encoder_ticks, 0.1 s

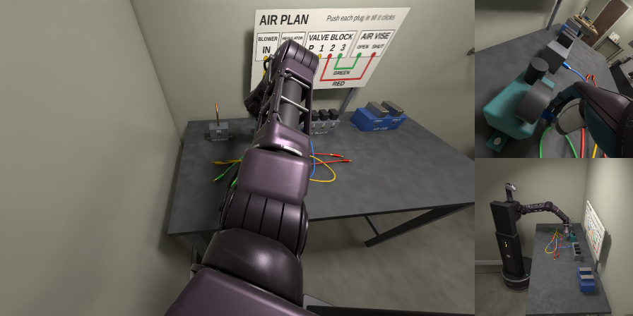R joints -2 111 -62 76 -76 56 -42, 128 -682 53, 13 -9 -99, -94 -34 -9, 6, tips 9 30 104, 19 49 105, 4 48 107, -9 36 47, -18 35 43. Torso joints 661. Base. Head -71 48. Camera 71 -73 532, 22 -64 -74, -95 -32 0
2021,3310,1342,2908,1184,2680,1568,6,9,30,104,19,49,105,4,48,107,-9,36,47,-18,35,43,661,0,0,2048,1239,2592

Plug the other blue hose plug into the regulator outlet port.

2019,3298,1357,2885,1178,2682,1560,0,18,67,81,16,28,95,3,24,92,-9,36,47,-18,35,43,661,0,0,2048,1239,2592
